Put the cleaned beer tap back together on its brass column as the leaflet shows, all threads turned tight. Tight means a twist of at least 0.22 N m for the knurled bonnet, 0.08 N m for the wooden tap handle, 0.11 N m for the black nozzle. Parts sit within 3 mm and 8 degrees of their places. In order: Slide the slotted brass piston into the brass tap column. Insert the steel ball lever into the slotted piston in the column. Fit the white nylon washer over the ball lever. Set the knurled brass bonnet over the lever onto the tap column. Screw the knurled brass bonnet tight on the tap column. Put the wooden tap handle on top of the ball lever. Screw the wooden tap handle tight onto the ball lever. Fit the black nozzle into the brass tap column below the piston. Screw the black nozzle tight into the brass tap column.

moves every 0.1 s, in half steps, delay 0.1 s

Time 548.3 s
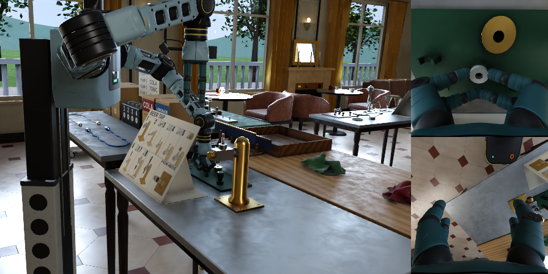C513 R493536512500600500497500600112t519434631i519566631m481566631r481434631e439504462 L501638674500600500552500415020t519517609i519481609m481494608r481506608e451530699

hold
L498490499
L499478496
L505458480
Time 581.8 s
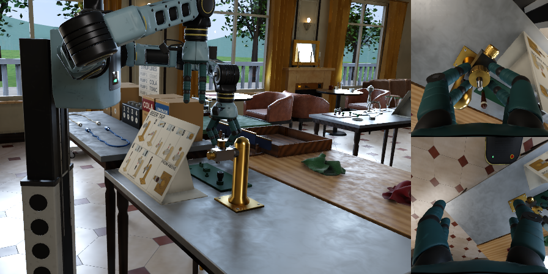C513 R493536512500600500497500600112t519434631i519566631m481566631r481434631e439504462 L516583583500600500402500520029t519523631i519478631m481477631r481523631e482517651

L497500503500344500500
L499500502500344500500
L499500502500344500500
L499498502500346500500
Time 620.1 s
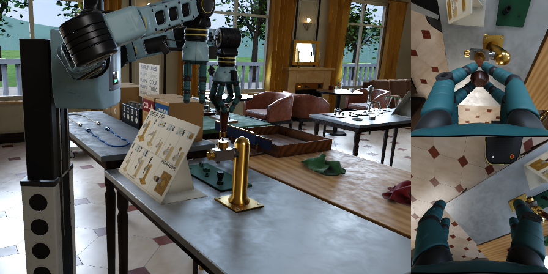C513 R493536512500600500497500600112t519434631i519566631m481566631r481434631e439504462 L516554583500600500592500538004t519510630i519490631m481488631r481513631e479499651

L497498503500652500500t499495498i500510496m500509497r500490496
L497498503500654500500i500511496m500509496r500489496
L499498502500654500500t500495498
L498498501500654500500e501508498
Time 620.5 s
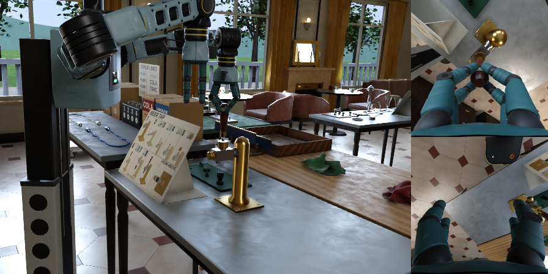C513 R493536512500600500497500600112t519434631i519566631m481566631r481434631e439504462 L516554583500600500589500454003t519510630i519491631m481488630r481512631e480502651

L498500501500654500500
L497498503498654499500
L497498503498654501500
L497498503498652501500
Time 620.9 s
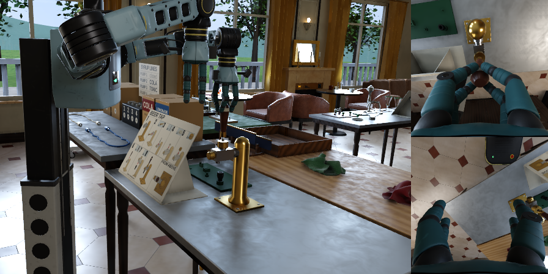C513 R493536512500600500497500600112t519434631i519566631m481566631r481434631e439504462 L516555583500600500521500402003t519510630i519491631m481488630r481512631e480504651

L497500503500652500500
L497500503499654498500
L497500503499654498500
L497498503500654500500
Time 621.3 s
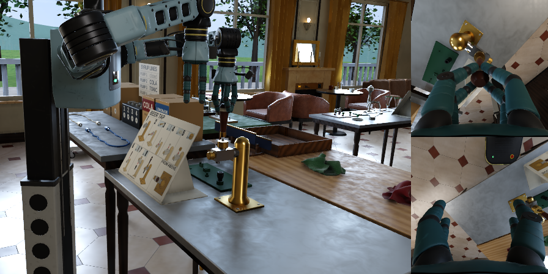C513 R493536512500600500497500600112t519434631i519566631m481566631r481434631e439504462 L516555583500600500439500421003t519510630i519491631m481488630r481512631e481505651

L499498502500654500500
L499498502500654500500
L499498502500652500500
L497498503500652500500
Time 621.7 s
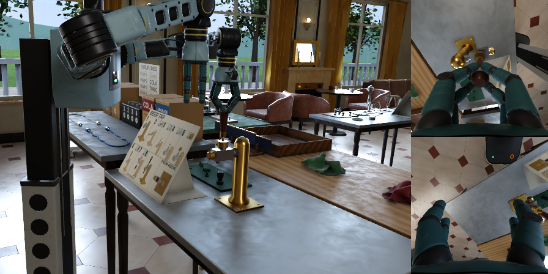C513 R493536512500600500497500600112t519434631i519566631m481566631r481434631e439504462 L516555583500600500400500496003t519510630i519491631m481488630r481513631e481507651

L497498503500652500500
L497498503500640500500t499496498i500508496m500507497r500491496
L497498503500614500500t499502500i500500498m500500499r500498498
L497498503500578500500t499509501i500491500m500493501r500506500
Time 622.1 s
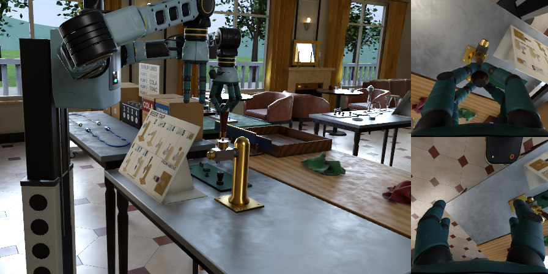C513 R493536512500600500497500600112t519434631i519566631m481566631r481434631e439504462 L516555583500600500432500573005t519511630i519490630m481488630r481513631e481508651

L498498501500542500500t499511501i500489501m500491501r500508500
L498498501500518500500t500511501i500488501m500491501r500508500
Lt500505500i500493500
L497500503i500497500m500498500r500502500
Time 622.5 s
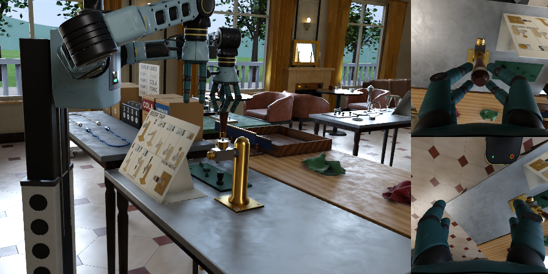C513 R493536512500600500497500600112t519434631i519566631m481566631r481434631e439504462 L516555583500600500442500582027t519522631i519479631m481479631r481521631e481508651

hold
hold
L497498503500450500500
L499498502500402500500
L498498501500364500500
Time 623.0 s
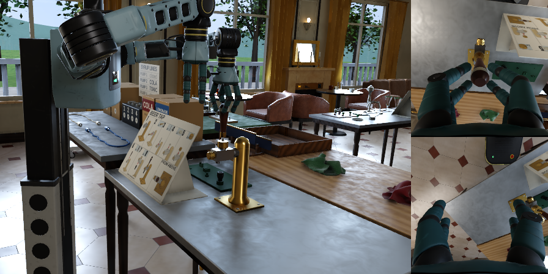C513 R493536512500600500497500600112t519434631i519566631m481566631r481434631e439504462 L516555583500600500432500574027t519522631i519478631m481479631r481521631e481508651

L498500501500352500500e498488499
L497500503500348500500
L497498503500346500500
L497498503500346500500
